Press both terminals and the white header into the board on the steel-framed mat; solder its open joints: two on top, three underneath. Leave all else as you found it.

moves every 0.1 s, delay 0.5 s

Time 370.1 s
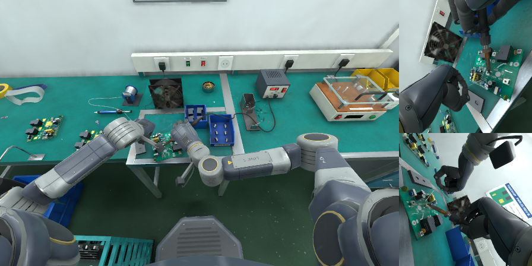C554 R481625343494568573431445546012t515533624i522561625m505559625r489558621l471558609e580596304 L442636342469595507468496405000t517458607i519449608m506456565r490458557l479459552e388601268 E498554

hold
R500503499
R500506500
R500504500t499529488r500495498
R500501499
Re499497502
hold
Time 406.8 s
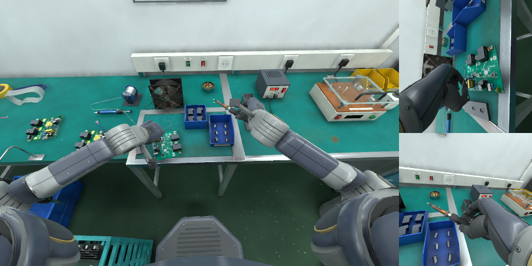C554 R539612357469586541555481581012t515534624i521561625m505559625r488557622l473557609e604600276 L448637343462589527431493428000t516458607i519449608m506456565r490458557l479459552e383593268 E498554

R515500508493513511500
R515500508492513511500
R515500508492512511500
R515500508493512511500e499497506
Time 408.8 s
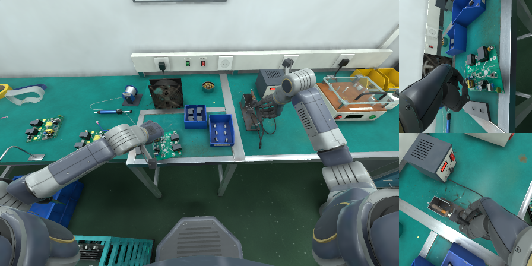C554 R564624377442572538581557515012t515534624i521562625m505559625r488557622l473557609e596603285 L448637342462589527431493428000t516458607i519449608m506456565r490458557l479459552e383593268 E498554

hold
hold
R499505499499500500500t498528487i500493498 L500499499500498498500
R498512499 L500499499499496495500
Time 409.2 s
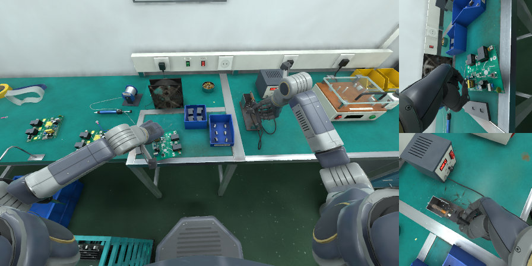C554 R564626377442572538581556515012t515534624i521562625m505559625r488557622l473557609e596603284 L448637342462589527431493428000t516458607i519449608m506456565r490458557l479459552e383593268 E498554

R498514500499500501500 L499499499497495494500
R499512499 L499499499497494493500
R500511499 L500499499497494493500
R500510499 L500499499498494493500
R500510499 L500499499498494493500
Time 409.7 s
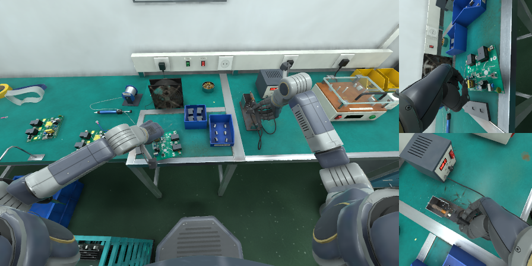C554 R564628377442573538581557515012t516534624i521562625m505559625r488557622l473557609e595604284 L448637342464590526433494426000t516458607i519449608m506456565r490458557l479459552e383594267 E498554

R499512498t497522491i500494498m500489495r500496498l497502501e500502498 L500499499497494493500
R499508498500500500500t499507498i500498500m500496499r500499500l498500500 L499499499497493493500
Rt500499500i500501500m500501500r500501500 L499499499497493493500
Rt499498500i500502500m500502500r500503500l501501499 L499500499497494493500
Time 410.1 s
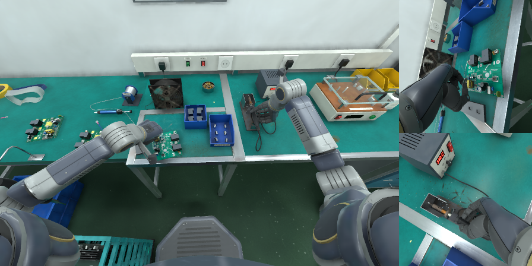C554 R564633377442572537581557514012t516534624i521562625m505559625r488557621l475555608e594606283 L448637342471594519439497421000t516458607i519449608m506456565r490458557l479459552e384596266 E498554

Rt499497500i500504500m500504500r500504500l500503500 L500500499497494493500
Rt499497500i500505500m500504500r500505500l500504500 L500499499498494493500e501502496
Rt498488499i500512500m500512500r500512500l499516501 L499499499498494493500
Rt498488500i500509500m500511500r500512500l499515501 L499499499497494493500
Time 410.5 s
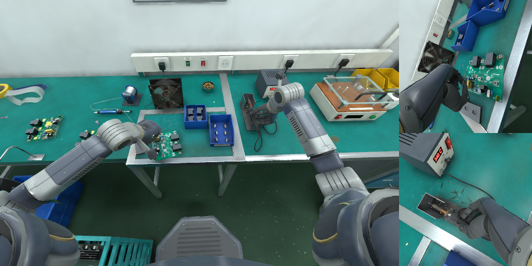C554 R564636377442573537581557514013t517533624i521562625m504560625r487557621l474556609e594606282 L448637342480597512447500415000t516458607i519449608m506456565r490458557l479459552e385599263 E498554

Rt499492500i500505500r500511500l499512501 L500499499497494493500
Rl499506500 L500499499497494493500
L500499499498494493500
Rl499502500 L500499499498494493500
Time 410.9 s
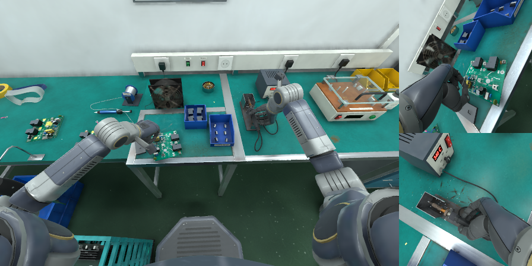C554 R563637377442573537581557514022t517529625i521567625m504564625r487562621l475560608e594607282 L449637341490599507455501411000t516458607i519449608m506456565r490458557l479459552e386600261 E498554

R501498499 L500499499497494493500
R505492496 L500499499497494493500
R510486493 L500499499497494493500
R513482490 L500499499498493493500
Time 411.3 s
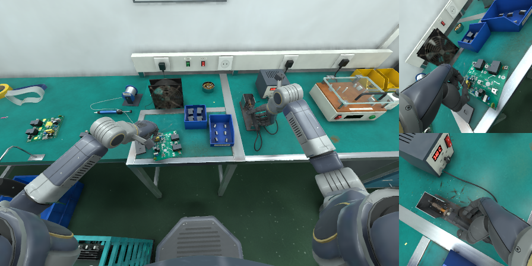C554 R563637377442573537581557514041t515519624i521575625m504574625r487574621l473575609e594607282 L449637341500600502464502407000t516458607i519449608m506456565r490458557l479459552e387603259 E498554

R513481489500499499500 L500499498498493493500
R507482490501495496500 L500499499497494493500
R499485492502492492500 L500499499497494493500
R493488493502489490500 L500499499497494493500
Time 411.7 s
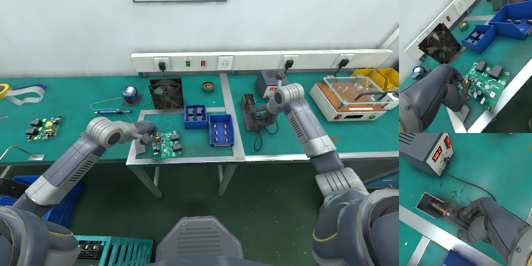C554 R565635376442573537581557514041t515519624i521575625m504574625r487575621l473577609e595606281 L449637341511599498473501404000t516458607i519449608m506456565r490458557l479459552e388605257 E498554

R488490493502487488500e506492503 L500499499497494493500
R486491493503487488500e506491504 L500500499498494493500
R487491493503487488500 L500500499498494493500
R487491493502487488500 L500499498497494493500
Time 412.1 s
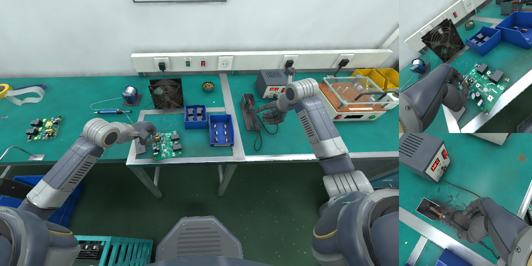C554 R569627372444575535582554518041t515519624i521575625m504574625r487575621l473577609e598604280 L450637341522597495482499402000t516458607i519449608m506456565r490458557l479459552e390608255 E498554

R486491494502486487500 L500499498497494493500e502502496
R486491493503486488500 L500499499498495494500
R487491493503487488500 L501499499499496495500
R487492493503487488500
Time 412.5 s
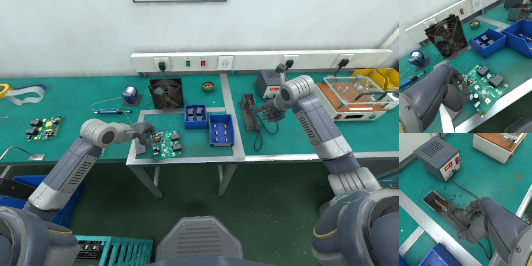C554 R565624369451582529585540534041t515519624i521575625m504574625r487575621l473577609e600602281 L450636341532595494490497401000t516458607i519449608m506456565r490458557l479459552e392610253 E498554

R487491493503487488500
R486491493502487488500
R486492492502487488500e503487509
R486491492503487488500e504486508
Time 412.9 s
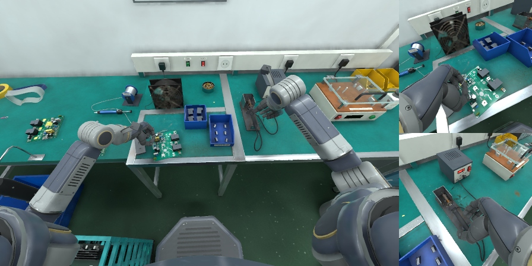C554 R559620366463590523582520554041t515519624i521575625m504574625r487575621l473577609e602598283 L451636340543590493499493400000t516458607i519449608m506456565r490458557l479459552e394612250 E498554

R487491493503487488500
R487492493502487488500
R487492492502487487500
R486492492503487488500
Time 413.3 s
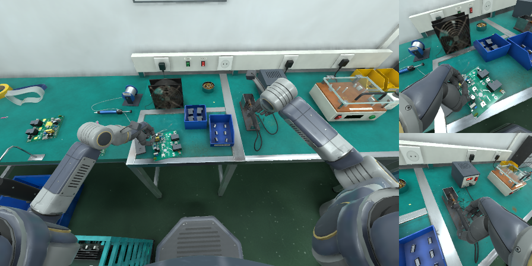C554 R553617364476595520571503570041t515519624i521575625m504574625r487575621l473577609e603593286 L451636340544590494500493400000t516458607i519449608m506456565r490458557l479459552e394612250 E498554

R487492493503487489500
R489493493502488490500
R491494494502491491500e500487508
R493496495501493493500
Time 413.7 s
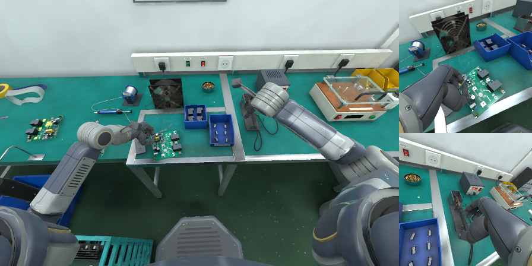C554 R548613361491598520555488582041t515519624i521575625m504574625r487575621l473577609e603588290 L451636340544590494500493400000t516458607i519449608m506456565r490458557l479459552e394612250 E498554

R495497497501495496500
R497498498
hold
R500499499500500500500
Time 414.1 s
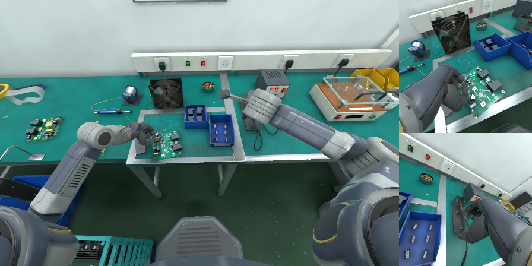C554 R543610358503597523536477590041t515519624i521575625m504574625r487575621l473577609e603583293 L451636340544590494500493400000t516458607i519449608m506456565r490458557l479459552e394612250 E498554

hold
hold
Rt500497501i500504502m500496498r500499500
Rt500488502i498515502m500483487r500488495l501494499
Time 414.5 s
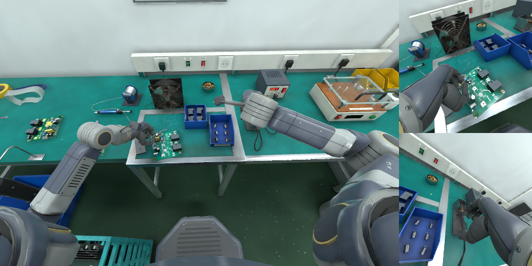C554 R542609357507597525529474592041t515519624i521575625m504574625r487575621l473577609e603582294 L451636340544590494500493400000t516458607i519449608m506456565r490458557l479459552e394612250 E498554

Rt500477500i496524500m501471467r501473479l503477491
Rt500474498i495524497m502476459r503467455l506463470
Rt500481497i496516496m502489466r503480457l505471456
Rm501498486r501494473
Rm500499494
Rm500500496
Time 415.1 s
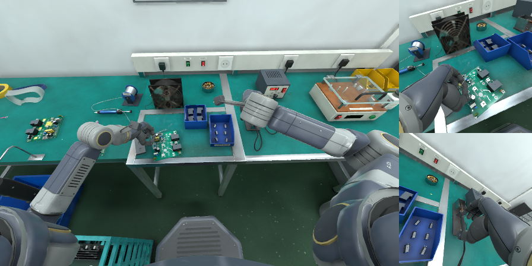C554 R542609357507597525529474592047t515511626i520585627m504562617r487567618l473572609e603581294 L451636340544590494500493400000t516458607i519449608m506456565r490458557l479459552e394612250 E498554

Rt500501500i500496501r500500495l500501496
R493500497501498500500t500510501i500484501l500501496
R483502494502495501500t500514501i500482497
R470503491503491502500t500514499i500485492
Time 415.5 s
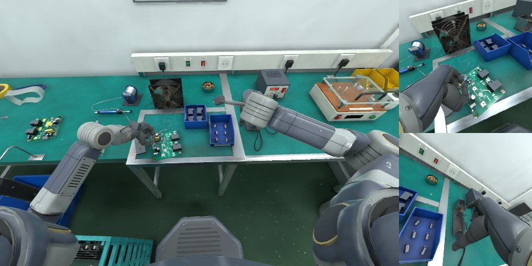C554 R542609357507597525529474592071t515488623i515605624m506544578r490540571l479538565e603582294 L451636340544590494500493400000t516458607i519449608m506456565r490458557l479459552e394612250 E498554

R460504489505487503500t500512493i501487484e489506508
R452505488506485503500t500513485i501489487e486504512
R450506487506484503500t500510485i501490492e483507512
R450506487506484504500t501511489i501491498e482509511
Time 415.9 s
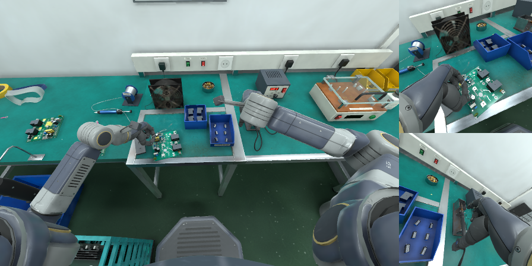C554 R539609357507596526527474592060t515494624i515594625m506544574r490540566l479539560e602582295 L451636340544590494500493400000t516458607i519449608m506456565r490458557l479459552e394612250 E498554

R450506487506484504500t501511495i501488500e481509511
R450506486506484504500t502509498i501495500e480507511
R450506486506484504500t501509500i501495500e479507510
R452506488506485504500t501507500i501497500e478507509
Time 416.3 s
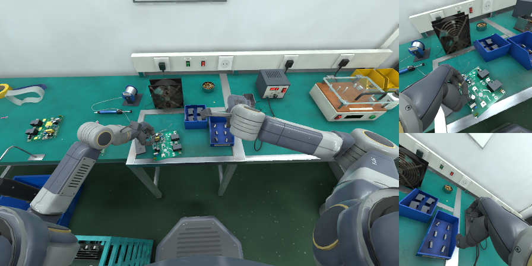C554 R521612353497594533510467594032t516513614i516576609m506544574r490540566l479539560e596585300 L451636340544590494500493400000t516458607i519449608m506456565r490458557l479459552e394612250 E498554

R454507490505486503500t500506500e477507509
R460508494504489502500t500497499i500497499e477507508
R466509497503493502500t500496500i500499500e477507507
R470510501t500501500e477507507
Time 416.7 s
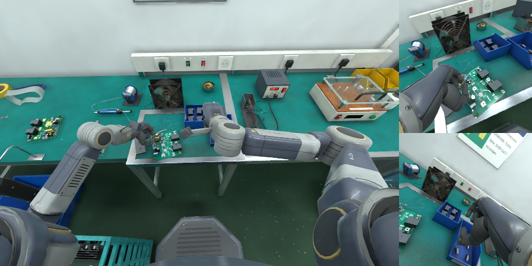C554 R498614348483591539489459591015t517524606i517566608m506544574r490540566l479539560e587588305 L451636340544590494500493400000t516458607i519449608m506456565r490458557l479459552e394612250 E498554

R473512504501499501500e476506506
R476512504e478506504
R480511503t500499500e481505503
R486509503t500501500
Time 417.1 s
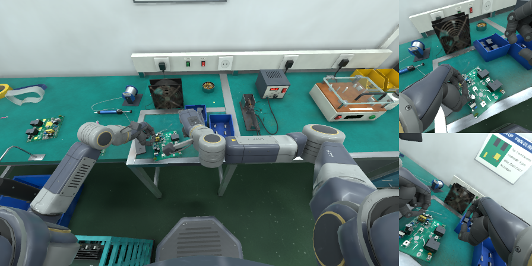C554 R478618345473587541475453584009t517529606i518562608m506544574r490540566l479539560e576592309 L451636340544590494500493400000t516458607i519449608m506456565r490458557l479459552e394612250 E498554

R492508503
R497505502
hold
hold
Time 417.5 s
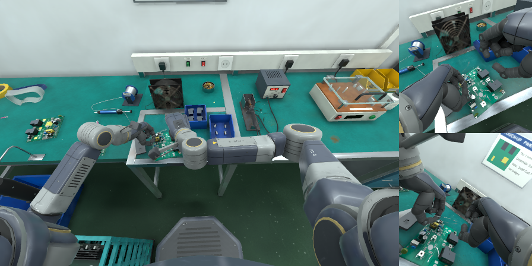C554 R467623346472586541474451583007t517531606i518562608m506544574r490540566l479539560e566594311 L451636340544590494500493400000t516458607i519449608m506456565r490458557l479459552e394612250 E498554

hold
hold
hold
hold
